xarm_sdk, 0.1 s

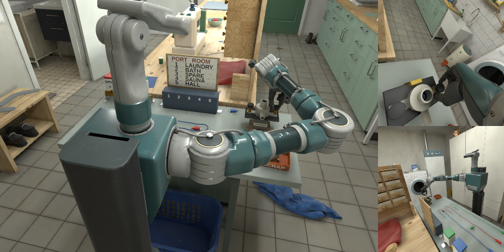R 596 -370 1006, 0 1 -100, 65 -76 0, 14, tips 14 26 124, 16 65 125, 7 45 63, -10 43 56, -22 42 51. Base. Camera -380 -223 1558, 80 18 -58, 22 -98 0
arm.set_servo_cartesian([596.1, -370.5, 1006.0, -179.8, -0.5, 40.4])
arm.set_gripper_position(123)
arm.move_thumb(14.3, 26.5, 124.2)
arm.move_index(15.9, 65.5, 125.3)
arm.move_middle(6.5, 45.3, 62.8)
arm.move_ring(-9.9, 42.8, 56.0)
arm.move_little(-21.8, 41.6, 51.1)
base.move(0.0, 0.0, 0.0)

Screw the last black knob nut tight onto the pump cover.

arm.set_servo_cartesian([593.9, -372.2, 1007.2, -179.8, -0.5, 63.4])
arm.set_gripper_position(146)
arm.move_thumb(14.6, 25.0, 124.2)
arm.move_index(15.9, 67.5, 125.3)
arm.move_ring(-10.0, 43.0, 55.8)
arm.move_little(-21.3, 41.2, 51.1)
base.move(0.1, 0.1, 0.0)
